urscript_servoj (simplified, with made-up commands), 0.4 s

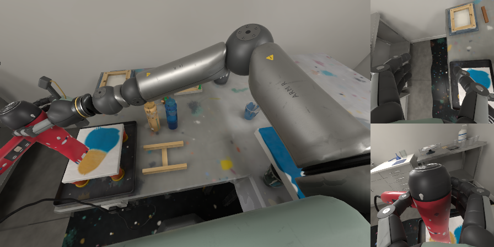R joints 102 0 -112 93 9 -4 -159, 473 358 334, 7 97 -21, 98 -10 -15, 71, tips 0 -46 145, 23 42 147, 0 43 147, -23 43 146. L joints 157 59 -132 97 -78 2 -162, 608 480 467, 61 21 -76, -9 -94 -33, 89, tips 0 54 145, 23 -52 147, 0 -52 147, -23 -53 147. Torso joints 665. Base. Camera 130 -12 646, 62 -13 -78, -19 -98 0
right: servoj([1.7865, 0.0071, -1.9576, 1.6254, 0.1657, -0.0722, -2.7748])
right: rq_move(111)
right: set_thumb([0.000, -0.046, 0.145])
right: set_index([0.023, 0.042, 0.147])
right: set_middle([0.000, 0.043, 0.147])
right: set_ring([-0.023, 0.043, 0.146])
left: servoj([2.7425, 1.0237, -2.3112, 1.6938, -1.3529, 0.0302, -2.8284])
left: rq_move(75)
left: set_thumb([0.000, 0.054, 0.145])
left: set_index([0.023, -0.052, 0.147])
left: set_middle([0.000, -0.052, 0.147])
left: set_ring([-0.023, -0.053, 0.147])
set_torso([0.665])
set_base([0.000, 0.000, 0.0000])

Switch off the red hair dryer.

right: servoj([1.7885, 0.0257, -1.9592, 1.6461, 0.1691, -0.0748, -2.7743])
right: rq_move(141)
right: set_thumb([0.000, -0.013, 0.138])
right: set_index([0.023, 0.022, 0.144])
right: set_middle([0.000, 0.023, 0.144])
right: set_ring([-0.023, 0.024, 0.144])
left: servoj([2.7430, 1.0241, -2.3111, 1.6948, -1.3533, 0.0299, -2.8279])
left: rq_move(73)
left: set_index([0.023, -0.053, 0.147])
left: set_middle([0.000, -0.053, 0.147])
set_base([0.000, 0.000, 0.0001])
